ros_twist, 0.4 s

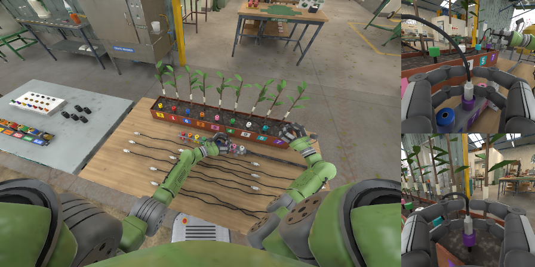R 555 -464 960, 95 31 7, 31 -95 -2, 6, tips 18 -13 129, 18 9 128, -18 14 129, -18 -14 129. L 511 -162 887, 45 -89 2, -89 -45 4, 7, tips 18 13 128, 18 -10 129, -18 -13 128, -18 15 129. Base. Head 0 55. Camera 104 -2 1526, 57 0 -82, 0 -100 0

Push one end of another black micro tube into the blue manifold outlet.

right_twist: {linear: {x: 0.000, y: 0.000, z: 0.000}, angular: {x: 0.00, y: 0.00, z: 0.00}}
right_gripper: {position: 0.024}
right_thumb: {thumb_x: 0.000, thumb_y: -0.002, thumb_z: 0.001}
right_index: {index_x: 0.000, index_y: 0.003, index_z: 0.000}
right_middle: {middle_x: 0.000, middle_y: 0.001, middle_z: 0.000}
right_ring: {ring_x: 0.000, ring_y: -0.002, ring_z: 0.001}
left_twist: {linear: {x: 0.000, y: -0.001, z: -0.001}, angular: {x: 0.00, y: 0.00, z: 0.00}}
left_gripper: {position: 0.025}
left_thumb: {thumb_x: 0.000, thumb_y: 0.002, thumb_z: 0.000}
left_index: {index_x: 0.000, index_y: -0.002, index_z: 0.000}
left_middle: {middle_x: 0.000, middle_y: -0.001, middle_z: 0.001}
left_ring: {ring_x: 0.000, ring_y: 0.002, ring_z: 0.001}
cmd_vel: {linear: {x: 0.000, y: 0.000}, angular: {z: 0.000}}
head: {pan: 0.00, tilt: 0.00}
